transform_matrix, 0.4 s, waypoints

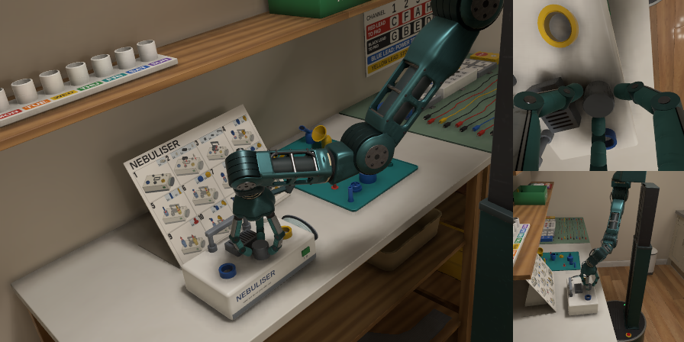R 259 432 108, 0 0 -100, -82 58 0, 43, tips 0 -30 153, 26 15 152, -26 15 152. Base. Camera -641 886 827, 78 -41 -47, -52 -84 -13
matrix: -0.578 -0.816 0.002 0.259 -0.816 0.578 0.004 0.432 -0.004 0.000 -1.000 0.108; gripper: 0.043; thumb: 0.000 -0.030 0.153; index: 0.026 0.015 0.152; middle: -0.026 0.015 0.152
base: 0.000 0.000 0.000

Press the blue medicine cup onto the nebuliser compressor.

matrix: -0.478 -0.878 0.018 0.276 -0.878 0.478 0.011 0.415 -0.019 -0.011 -1.000 0.133; gripper: 0.044; index: 0.026 0.015 0.153
